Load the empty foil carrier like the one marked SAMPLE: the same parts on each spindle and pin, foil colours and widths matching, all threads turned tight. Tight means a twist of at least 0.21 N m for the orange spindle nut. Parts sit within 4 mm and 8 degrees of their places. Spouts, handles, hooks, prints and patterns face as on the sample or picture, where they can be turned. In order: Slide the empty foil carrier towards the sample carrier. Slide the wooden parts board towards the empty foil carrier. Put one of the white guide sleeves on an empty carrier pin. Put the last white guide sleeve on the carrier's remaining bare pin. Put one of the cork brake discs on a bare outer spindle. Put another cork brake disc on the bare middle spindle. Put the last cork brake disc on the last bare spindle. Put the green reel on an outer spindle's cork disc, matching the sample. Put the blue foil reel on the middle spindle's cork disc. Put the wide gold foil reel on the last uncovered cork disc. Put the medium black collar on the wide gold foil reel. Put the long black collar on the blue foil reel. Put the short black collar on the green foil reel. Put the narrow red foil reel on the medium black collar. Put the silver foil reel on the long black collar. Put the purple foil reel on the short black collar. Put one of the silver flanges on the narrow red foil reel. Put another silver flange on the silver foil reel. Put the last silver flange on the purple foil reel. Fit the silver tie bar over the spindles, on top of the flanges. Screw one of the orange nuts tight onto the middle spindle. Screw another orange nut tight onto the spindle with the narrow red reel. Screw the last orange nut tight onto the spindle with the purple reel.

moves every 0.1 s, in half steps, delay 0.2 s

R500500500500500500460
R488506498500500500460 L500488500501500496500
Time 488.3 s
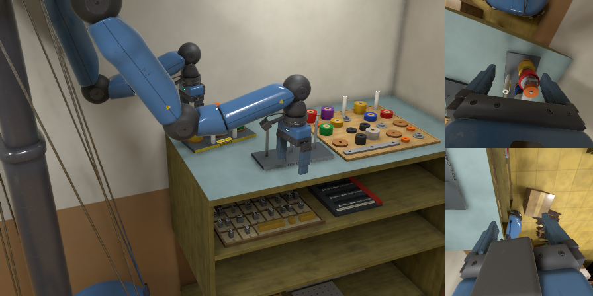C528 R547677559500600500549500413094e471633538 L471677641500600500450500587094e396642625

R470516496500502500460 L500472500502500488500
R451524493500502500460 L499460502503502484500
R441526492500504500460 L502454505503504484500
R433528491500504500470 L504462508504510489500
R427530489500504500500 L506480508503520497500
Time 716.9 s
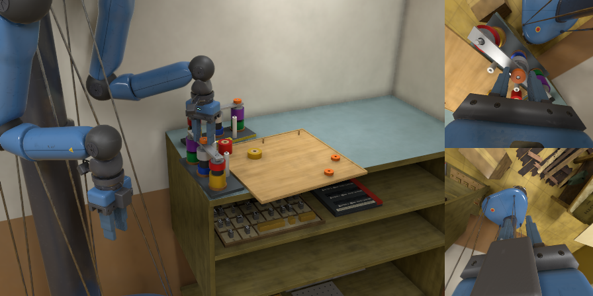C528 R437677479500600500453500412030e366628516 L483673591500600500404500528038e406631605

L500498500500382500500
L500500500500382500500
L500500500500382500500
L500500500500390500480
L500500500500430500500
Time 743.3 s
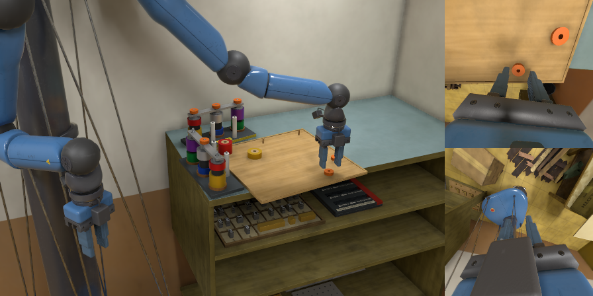C528 R428677465500600500442500418030e363628511 L582695590500600500597500526040e505613587

L500532500
L500524500502500498500
L500512500
L498504500500500500500
L500498500
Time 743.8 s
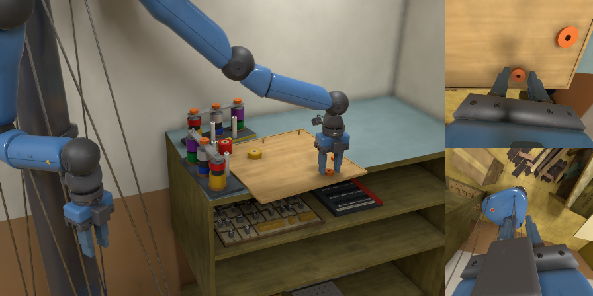C528 R428677465500600500442500418030e363628511 L581702590500600501597499526040e508610587

L500498500500500500478
hold
hold
hold
hold
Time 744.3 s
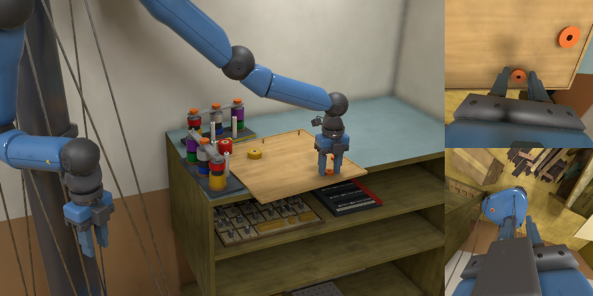C528 R428677465500600500442500418030e363628511 L582702590500600500597499526031e509609587

hold
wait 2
L492486498500498500500
L482472495500496502500
L464462493500490502500
L450456490500486500500
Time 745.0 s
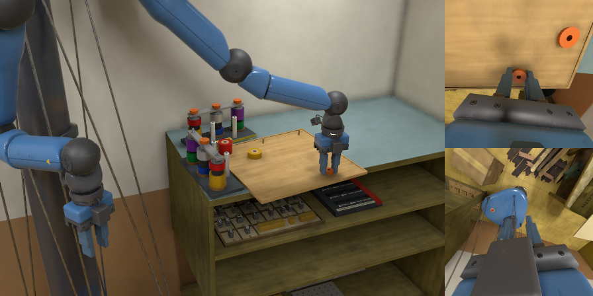C528 R428677465500600500442500418030e363628511 L580699590500600500596500527029e504614587

L436454486500480500500
L425446483500474500500
L417444483500470502500
L415446481498468502500
L415450481498466502500
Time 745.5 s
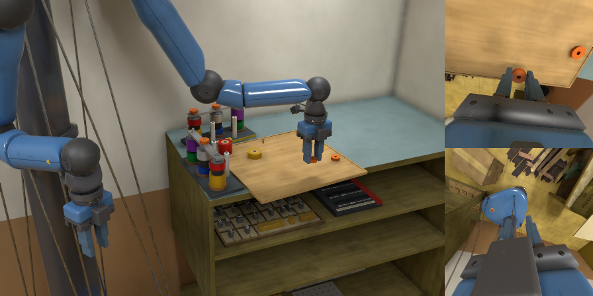C528 R428677465500600500442500418030e363628511 L562685586500600501589499546029e482628585

L413452481500464502500
L409456479500462502500
L407462479500462500500
L407468479500462498500
L405474479498464496500
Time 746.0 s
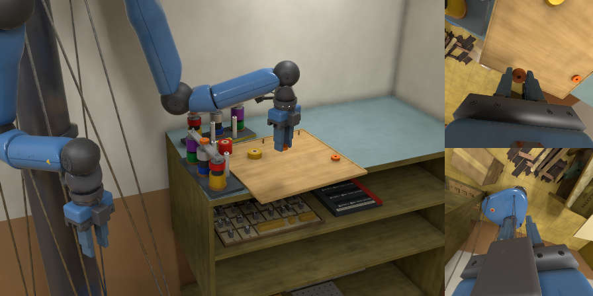C528 R428677465500600500442500418030e363628511 L538673581501600500568499573029e460635584

L401482479496464494500
L399492479498466498500
L403498479498468502500
L407500479498472504500
L417500481498478504500
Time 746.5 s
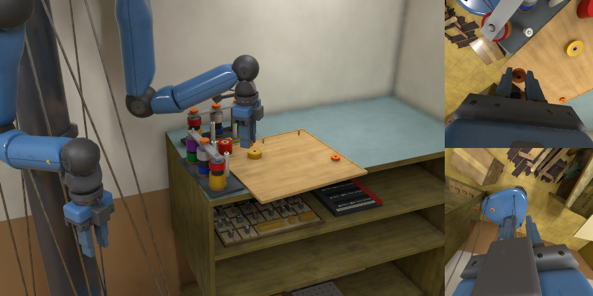C528 R428677465500600500442500418030e363628511 L511668575504600500541499591029e434636586

L431500484500482504500
L450500488500488504500
L468500493500492504500
L482500497
hold
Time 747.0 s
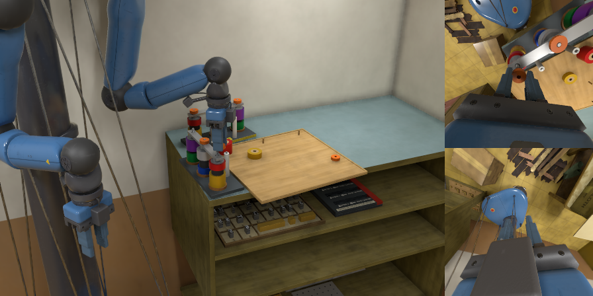C528 R428677465500600500442500418030e363628511 L494668571501600500526500596029e420634591

L500500500500500502500
hold
hold
hold
hold
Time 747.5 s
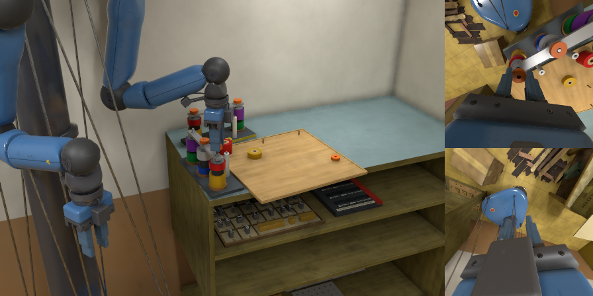C528 R428677465500600500442500418030e363628511 L493668571500600500526500597029e420634591

hold
L498508498
L496514496
L496518498
L498518500
hold
L498506498
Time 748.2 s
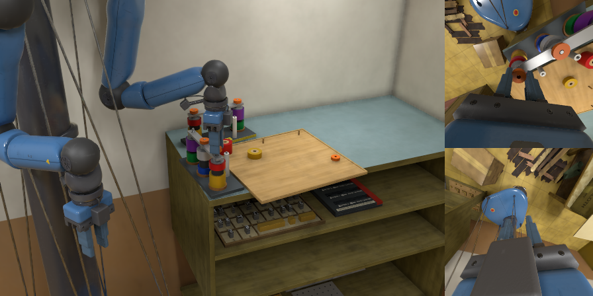C528 R428677465500600500442500418030e363628511 L493672571500600500526500597029e418633592

hold
hold
L498502498500546500500
L498502498500592500500
L498502498500610502500
L496502498500612500500
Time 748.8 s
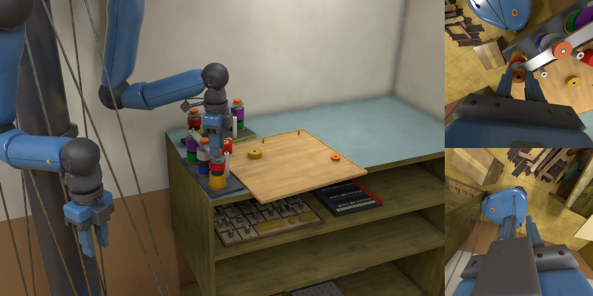C528 R428677465500600500442500418030e363628511 L493672571500600500547500588029e418633592

L496502498500612500500
L496502498500610502500
L496502498500610502500
L496502498500612502500
L496502498500612502500
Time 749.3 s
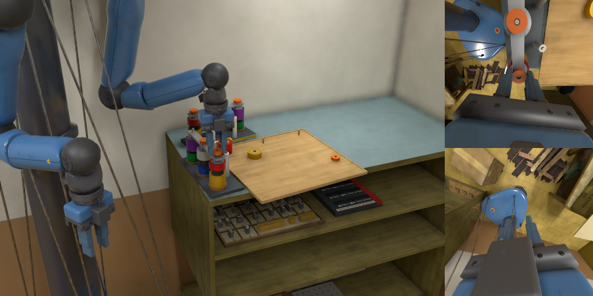C528 R428677465500600500442500418030e363628511 L493672571501600500600499505029e418633592

L496502498500610502500
L496502498500612502500
L496504498500612502500
L494504498500612500500
L494504498500604500510
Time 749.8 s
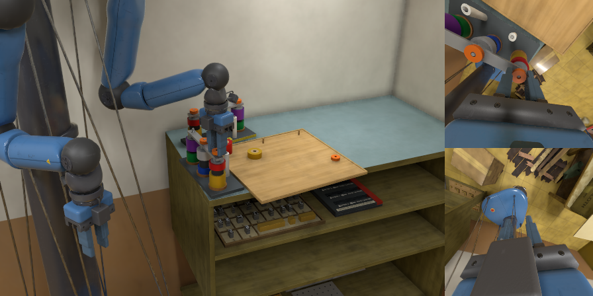C528 R428677465500600500442500418030e363628511 L493672571500600500555500416028e418633591

L494504498500568502500
L494504498500528502500
hold
hold
L500498500
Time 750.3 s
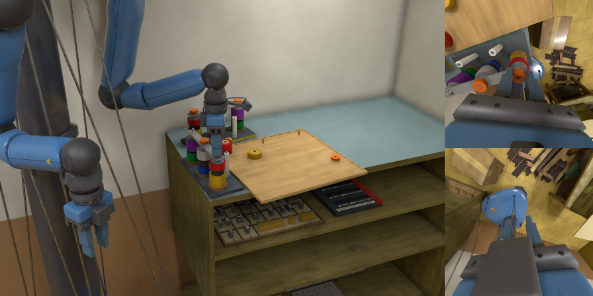C528 R428677465500600500442500418030e363628511 L493673571500600500496500400038e418633592

hold
hold
hold
L500500500
hold
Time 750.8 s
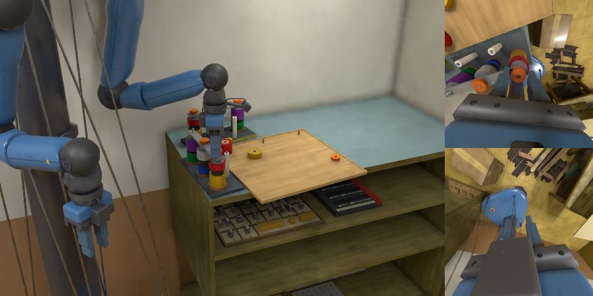C528 R428677465500600500442500418030e363628511 L493673571500600500496500400038e418633592

hold
L500500500500452500500
L500500500500402500500
L500500500500384502500
L500498500500382502500
L500498500500380500500
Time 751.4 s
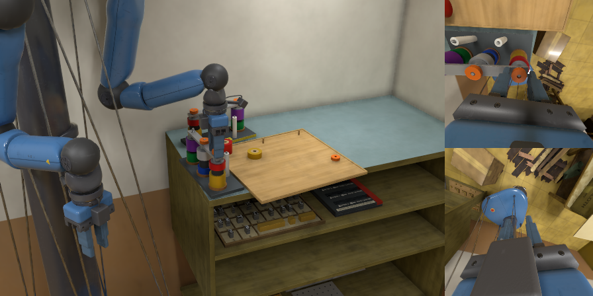C528 R428677465500600500442500418030e363628511 L493673571500600500551500414038e418633592

L500500500500382500500
L500500500500382500500
L500500500500382500500
L500500500500382500500
L500500500500382502500
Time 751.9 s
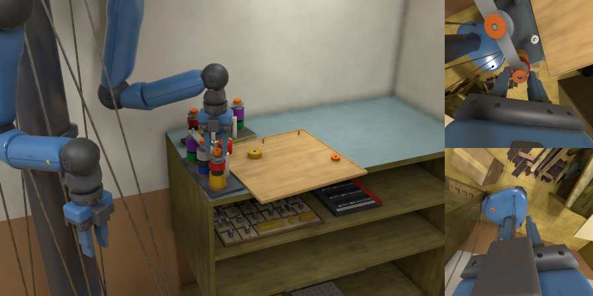C528 R428677465500600500442500418030e363628511 L493673571500600500600500509038e418633592

L500498500500382502500
L500498500500382500500
L500500500500382500500
L500500500500382500500
L500500500500382500500
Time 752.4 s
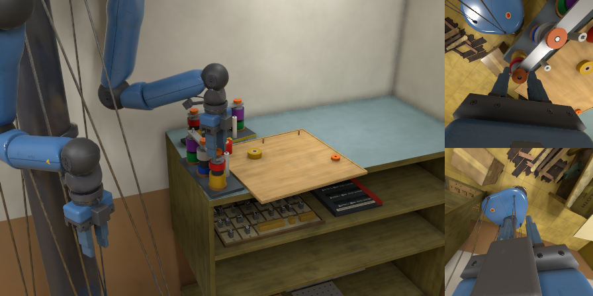C528 R428677465500600500442500418030e363628511 L493673571500600500536500593038e418633592

L500498500500382500500
L500500500500382500500
L500500500500382500500
L500500502500382500500
L500498502500382500500
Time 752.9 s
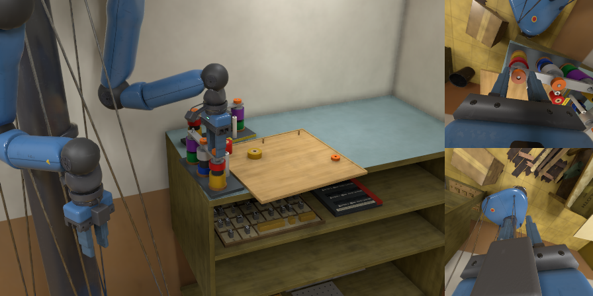C528 R428677465500600500442500418030e363628511 L493673571500600500432500573038e418633592

L500498500500382500500
L500500500500382500500
L500500500500382500500
L500500500500382500500
L500500500500382500500
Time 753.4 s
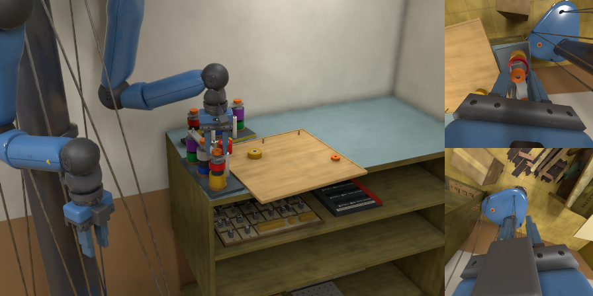C528 R428677465500600500442500418030e363628511 L493673571500600500404500471038e418633592

L500500500500390500479
L500498500500430500500
L500498500500472500500
hold
hold
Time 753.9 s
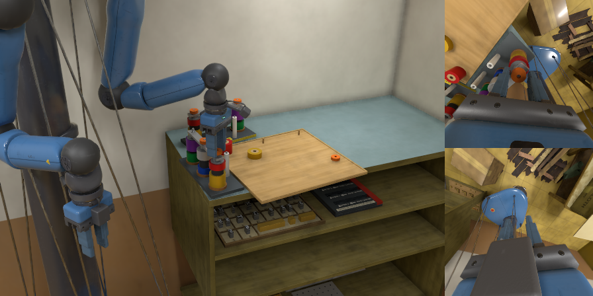C528 R428677465500600500442500418030e363628511 L493672571500600500451500413031e418633591

hold
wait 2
L500500498500550500500
L500500498500598500500
L500500498500616500500
L498500498498620500500
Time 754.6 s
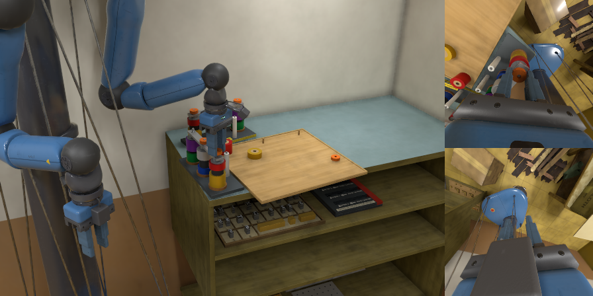C528 R428677465500600500442500418030e363628511 L493672571500600500424500435028e419633592

L498500498498620500500
L498500498500618500500
L498500496500618500500
L496500496500620500500
L496500496500620500500
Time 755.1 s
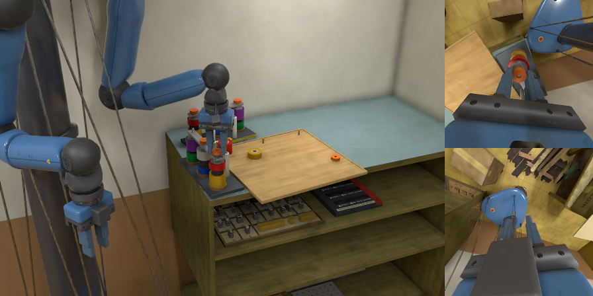C528 R428677465500600500442500418030e363628511 L493673571500600500408500539028e418633591

L496500498500620502500
L496500498500620502500
L494500498500620500500
L494500498500620502500
L494500498500620502500
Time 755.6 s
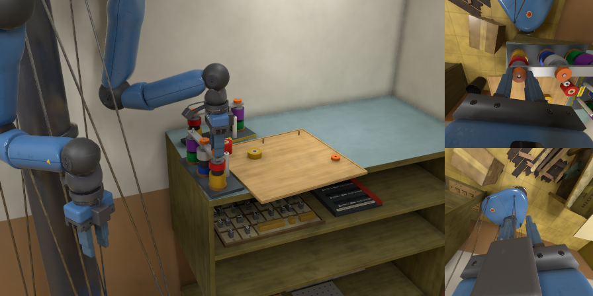C528 R428677465500600500442500418030e363628511 L494673571501600500495500600028e418633592

L494500500500620502500
L494500500500620500500
L494500500500618500500
L496500500502618502500
L496500500502620500500
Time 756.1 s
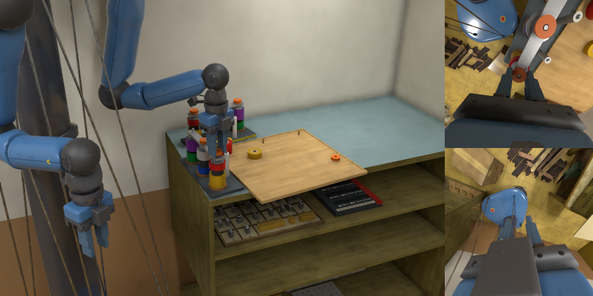C528 R428677465500600500442500418030e363628511 L493673570500600499588500548028e418633591

L496500502500618500500
L496500502500618500500
L498500502500618500500
L498500500500618500500
L498500500500618500500
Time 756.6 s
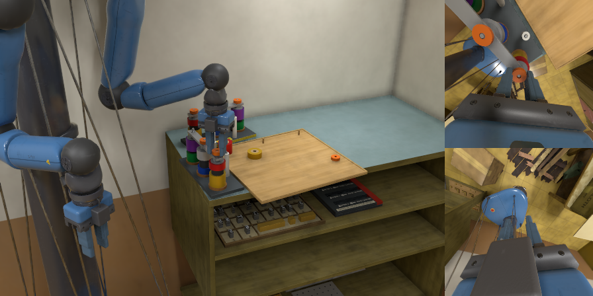C528 R428677465500600500442500418030e363628511 L493673570500600500582500442028e418633591

L498500500500618500500
L498500500500610500510
L500500500500572500500
L500500500500528500500
L500500500500506500500
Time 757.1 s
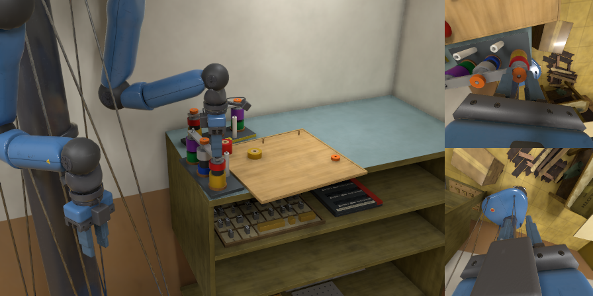C528 R428677465500600500442500418030e363628511 L493673571500600500499500400036e418633592

hold
L500500500
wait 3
L500500500500450500500
L500500500500402500500
L500500500500384500500
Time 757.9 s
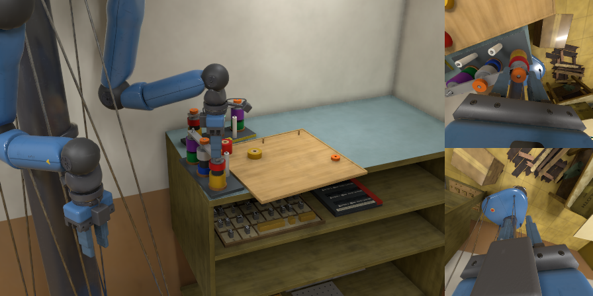C528 R428677465500600500442500418030e363628511 L493673571500600500501500400038e418633592

L500498500500382500500
L500498500500382500500
L500500500500382500500
L500500500500382500500
L500500500500382500500
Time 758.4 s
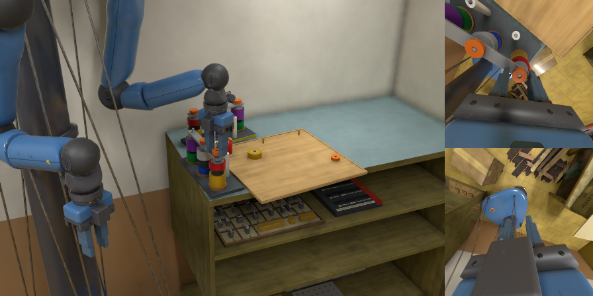C528 R428677465500600500442500418030e363628511 L493673571500600500589500455038e418633592

L500500500500382500500
L500500500500382500500
L500500500500382502500
L500500500500382502500
L500498500500382500500
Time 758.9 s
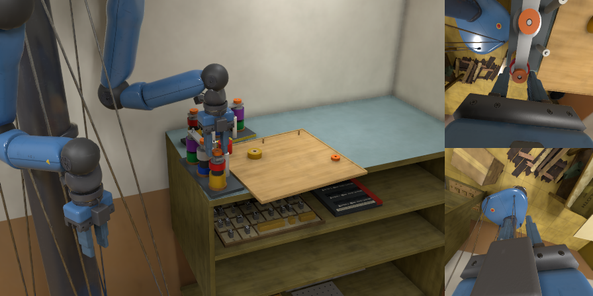C528 R428677465500600500442500418030e363628511 L493673571500600500580500560038e418633592

L500498500500382500500
L500500500500382500500
L500500500500382500500
L500500500500382500500
L500500500500382500500
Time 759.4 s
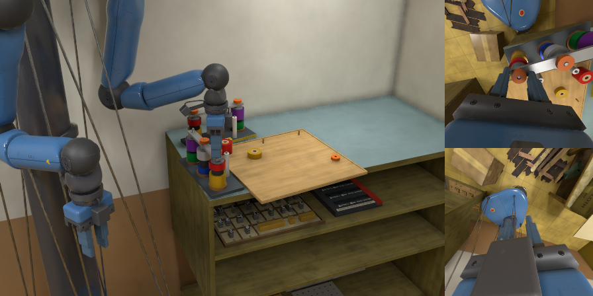C528 R428677465500600500442500418030e363628511 L493673571500600500481500598038e418633592

L500500500500382500500
L500500500500382500500
L500498500500382500500
L500498500500382500500
L500500500500382500500
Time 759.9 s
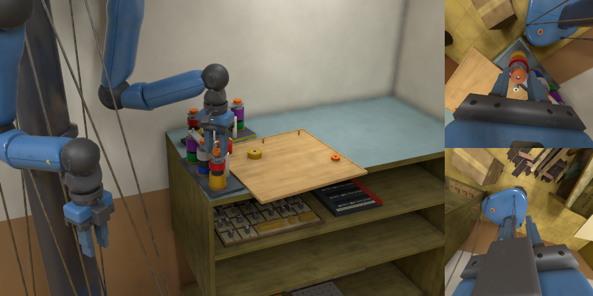C528 R428677465500600500442500418030e363628511 L493673571500600500404500526038e418633592

L500500500500382500500
L500500500500382500500
L500500500500390500480
L500500500500428500500
L500498500500472500500
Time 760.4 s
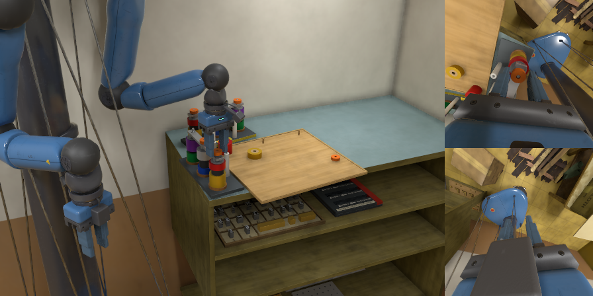C528 R428677465500600500442500418030e363628511 L493673571500600500433500426038e418633591

L500498500500494500500
L500500500
hold
hold
hold
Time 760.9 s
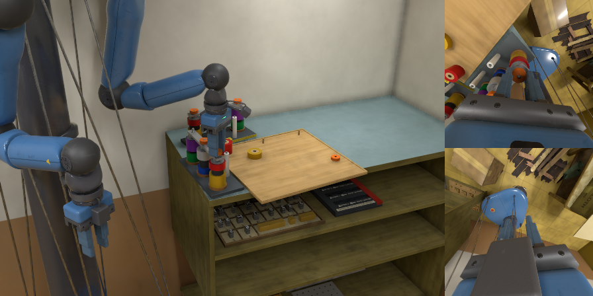C528 R428677465500600500442500418030e363628511 L493673571500600500452500413028e418633591

hold
L498500498500550500500
L498500498500600500500
L498500498500616500500
L498500498500618500500
L498500498500620500500
L498500498500620500500
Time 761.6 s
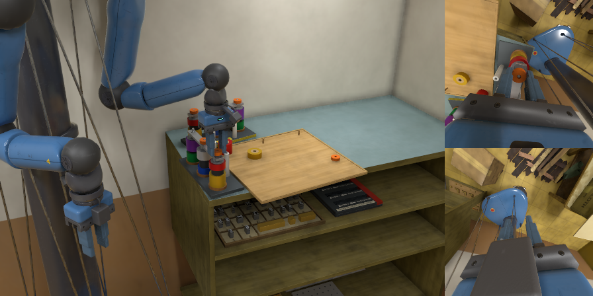C528 R428677465500600500442500418030e363628511 L493673571500600500403500474028e418633592

L498500498500620500500
L496500498500620500500
L496500498500620500500
L496500498500620500500
L496500498500620502500
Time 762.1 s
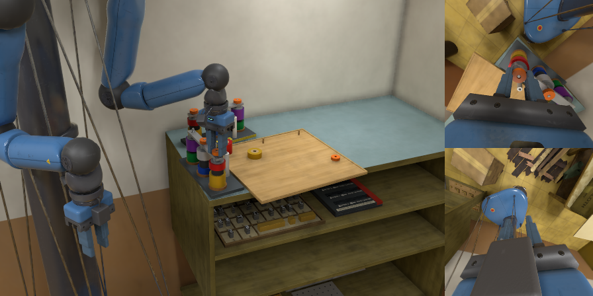C528 R428677465500600500442500418030e363628511 L493673571500600500434500575028e418633592

L496500498500618502500
L496500498500618500500
L496500498500620500500
L496500498500620502500
L496500500500620500500
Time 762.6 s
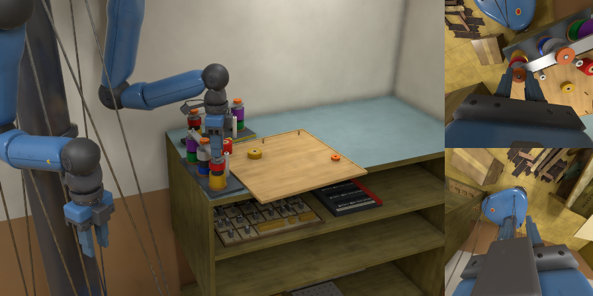C528 R428677465500600500442500418030e363628511 L493673571500600500538500592028e418633592

L496500500500620500500
L496500500500620500500
L496500500500620500500
L496500500502620500500
L496500500500620500500
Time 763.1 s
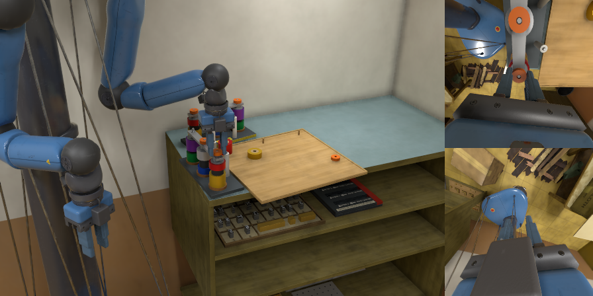C528 R428677465500600500442500418030e363628511 L493673571500600499600500506028e418633591

L496500500500620500500
L496500500500620500500
L496500500500618500500
L496500500500620500500
L496500500500612500510
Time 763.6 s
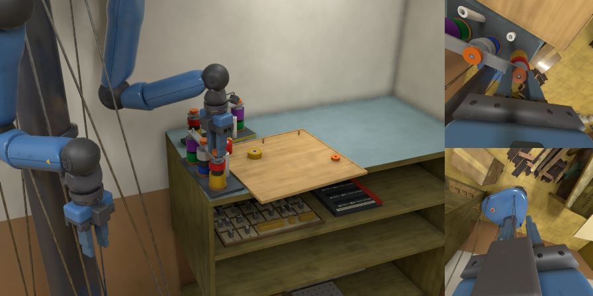C528 R428677465500600500442500418030e363628511 L493673571500600500549500413028e418633592

L496500498500572500500
L496500498500530500500
hold
hold
L500500500
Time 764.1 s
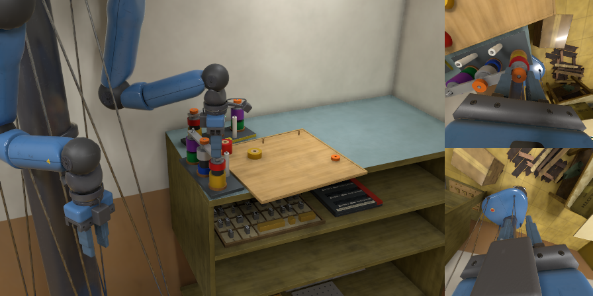C528 R428677465500600500442500418030e363628511 L493673571500600500496500400038e418633592

hold
hold
hold
hold
hold
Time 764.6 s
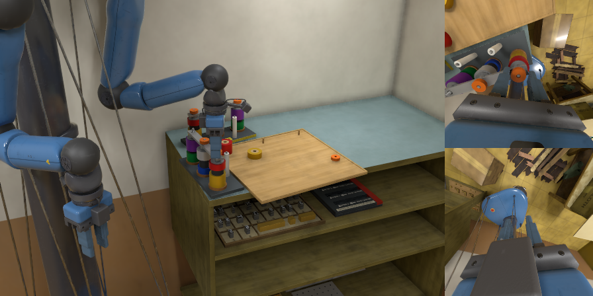C528 R428677465500600500442500418030e363628511 L493673571500600500496500400038e418633592

L500500500500450500500
L500500500500400500500
L500500500500384500500
L500498500500384500500
L500498500500382500500
L500500500500382500500
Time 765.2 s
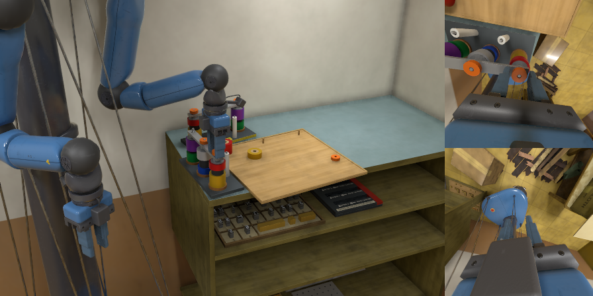C528 R428677465500600500442500418030e363628511 L493673571500600500561500421038e418633592

L500500500500382500500
L500500500500382500500
L500500500500382500500
L500500500500382502500
L500500500500382502500
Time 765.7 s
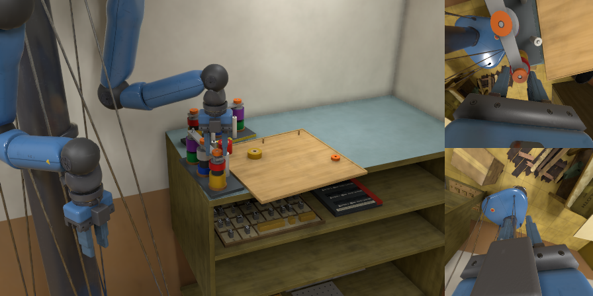C528 R428677465500600500442500418030e363628511 L493673571500600500598500520038e418633592

L500498500500382500500
L500498500500382500500
L500500500500382500500
L500500500500382500500
L500500500500382500500
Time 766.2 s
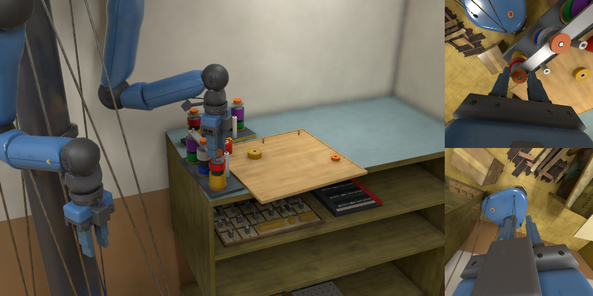C528 R428677465500600500442500418030e363628511 L493673571500600500525500597038e418633592

L500500500500382500500
L500500500500382500500
L500500500500382500500
L500498500500382500500
L500498500500382500500
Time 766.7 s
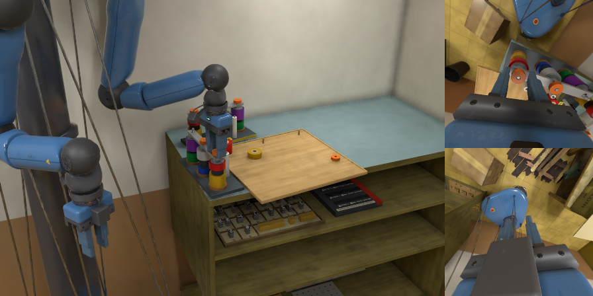C528 R428677465500600500442500418030e363628511 L493673571500600500424500565038e418633592

L500500500500382500500
L500500500500382500500
L500500500500382500500
L500500500500384500500
L500500500500390500480
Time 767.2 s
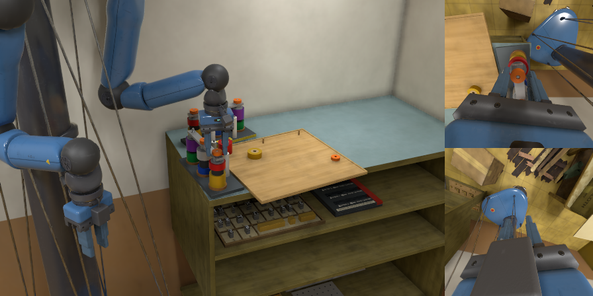C528 R428677465500600500442500418030e363628511 L493673571500600500408500460038e418633592

L500498500500428500500
L500498500500472500500
hold
hold
L500500498500500500500
